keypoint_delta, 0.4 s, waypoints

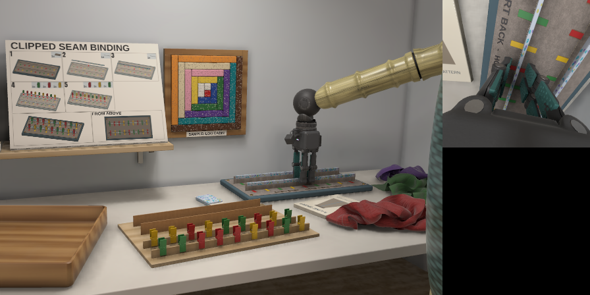R 267 367 1479, 0 100 0, -37 0 93, 28. Base. Camera 1200, 0 19 98, 100 -2 0

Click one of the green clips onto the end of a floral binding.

R493462474500499501500499501 B500500500
